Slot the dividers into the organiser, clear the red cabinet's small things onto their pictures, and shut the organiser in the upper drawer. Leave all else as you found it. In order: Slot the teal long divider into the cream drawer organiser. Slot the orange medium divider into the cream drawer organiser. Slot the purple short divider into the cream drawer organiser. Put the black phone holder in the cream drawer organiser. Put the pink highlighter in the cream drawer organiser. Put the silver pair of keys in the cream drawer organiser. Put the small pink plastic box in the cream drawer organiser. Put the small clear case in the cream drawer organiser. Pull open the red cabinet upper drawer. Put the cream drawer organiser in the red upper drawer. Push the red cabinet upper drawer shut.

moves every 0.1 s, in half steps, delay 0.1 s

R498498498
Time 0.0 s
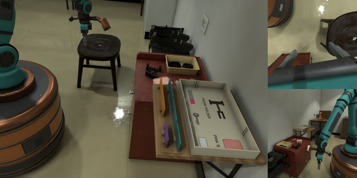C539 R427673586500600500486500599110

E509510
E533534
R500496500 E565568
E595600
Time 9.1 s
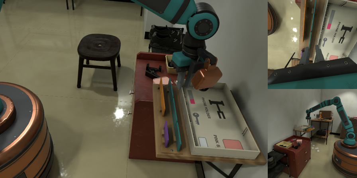C539 R548613399500600500595500530021

R485560501500546500500
R490556501500530500500
R494546500500516500500
R498528500500508500500
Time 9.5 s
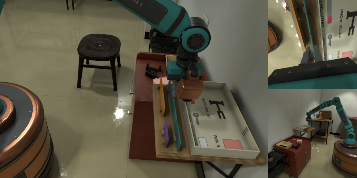C539 R545623399500600500600500501014

R498514500
hold
hold
hold
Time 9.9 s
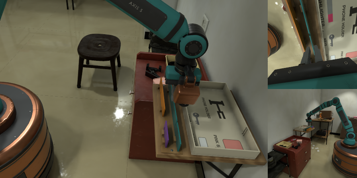C539 R545627399500600500600500498014

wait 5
R500514500
R498530500
R498544500
R498544500
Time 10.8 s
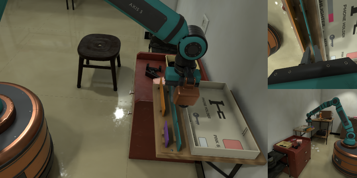C539 R545629399500600500600500498014

R498540500
R498534500
R498522500
hold
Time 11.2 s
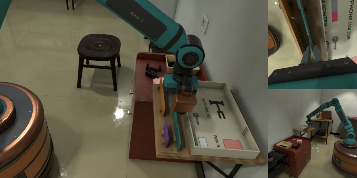C539 R545637399500600500600500498014

hold
hold
R500498500500500500486
hold
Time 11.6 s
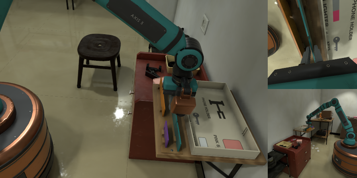C539 R545638399500600500600500498014

hold
R498498500
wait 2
R498486500
R498470500
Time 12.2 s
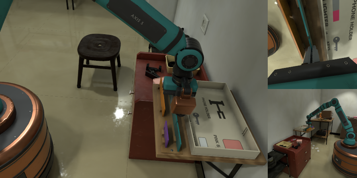C539 R545638399500600500600500498003

R498446500
R502428502
R516422502
R536426501
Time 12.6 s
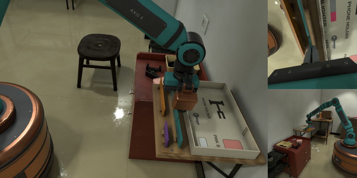C539 R545632398500600500600500498003

R566448498
R592472498
R608488497
R610498497
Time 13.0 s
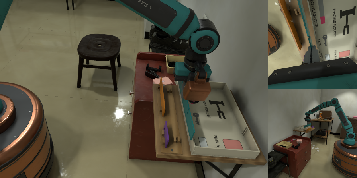C539 R554623398500600500600500498003

R600504498
R582512500
R554520501
R530522499
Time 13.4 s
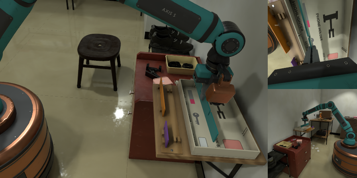C539 R571623398500600500600500498003

R510516500
hold
hold
hold
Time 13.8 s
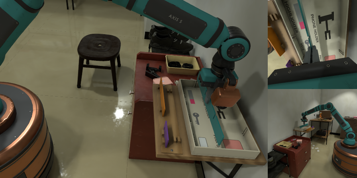C539 R575627398500600500600500498003

hold
R500500500
R500504500
R500508500
R498512500
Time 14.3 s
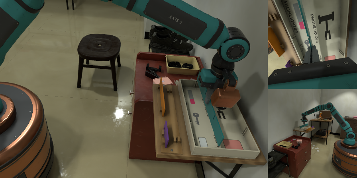C539 R575628398500600500600500498003

R498512500
R498512500
R498512500
R498512500
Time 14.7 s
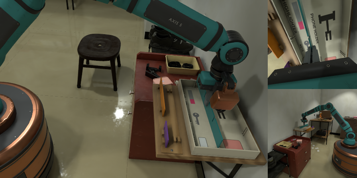C539 R575630398500600500600500498003

R498512502
R498510502
R498510502
R498510500
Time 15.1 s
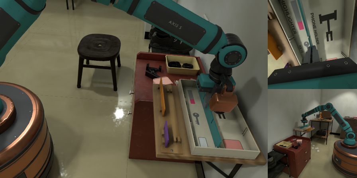C539 R575633398500600500600500498003

R500512500
R500512500
R498512500
R498512500
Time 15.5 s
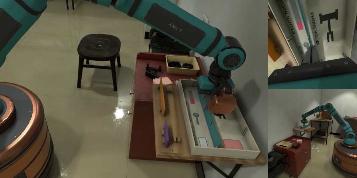C539 R575635398500600500600500498003

R498512500
R498512500
R498512500
R498512500
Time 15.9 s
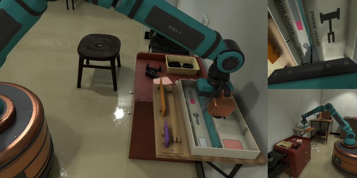C539 R575637398500600500600500498003

R498512500
R498512500
R498496500
hold
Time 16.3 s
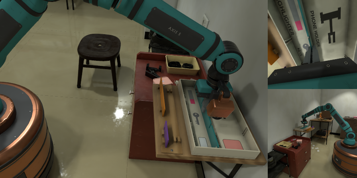C539 R575638398500600500600500498003

hold
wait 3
R500498500500500500510
hold
hold
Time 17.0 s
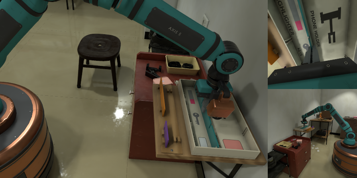C539 R575638398500600500600500498004

hold
R498490500
R498474500
R498454500
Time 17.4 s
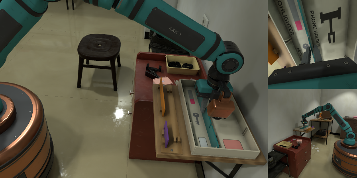C539 R575638398500600500600500498013

R496434502
R482426508
R449434525
R413450544
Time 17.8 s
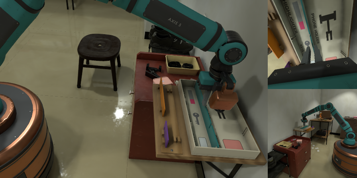C539 R574629398500600500600500498013

R381466561
R366476569
R362480571
R370488567
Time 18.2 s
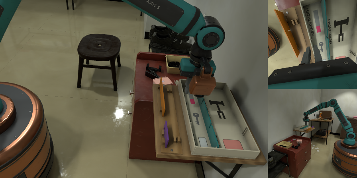C539 R555623408500600500600500498013

R389502557
R415516542
R447528525
R472528513
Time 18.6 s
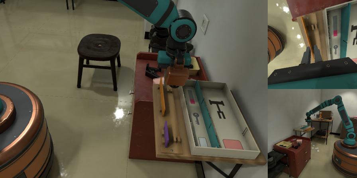C539 R538624417501600500600499498013

R488520506
hold
hold
hold
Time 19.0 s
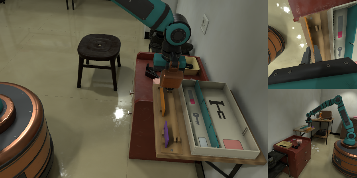C539 R536627418500600500600500498013

R498514500
R498530500
R498544500
R498546500
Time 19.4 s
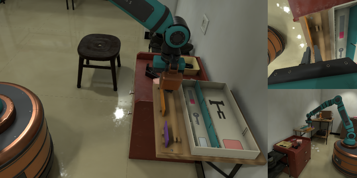C539 R536631418500600500600500498013

R498540500
R498534500
R498522500
hold
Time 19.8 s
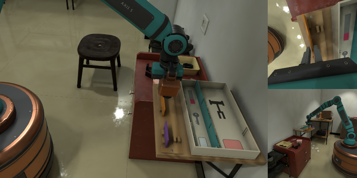C539 R536637418500600500600500498013

hold
hold
R500498498500500500487
hold
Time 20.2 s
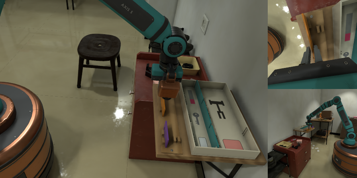C539 R536638418500600500600500498013

hold
R498498500
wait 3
R498482500
R498464500
